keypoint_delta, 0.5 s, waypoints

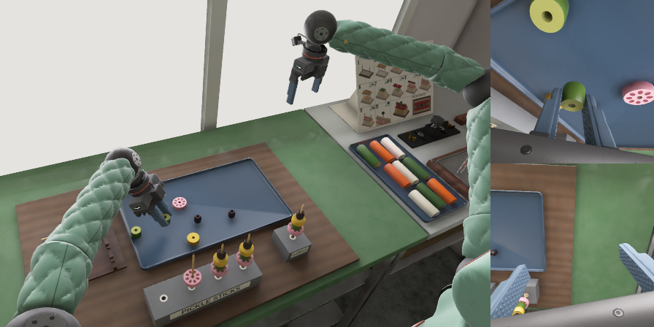R 252 612 1001, 0 100 0, 73 0 69, 110. L -122 866 687, 50 86 -7, 14 0 99, 26. Base. Camera 1809, 8 67 73, 99 -12 0

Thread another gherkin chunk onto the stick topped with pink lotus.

R500500499 L516409428500501496501501505 B500500500
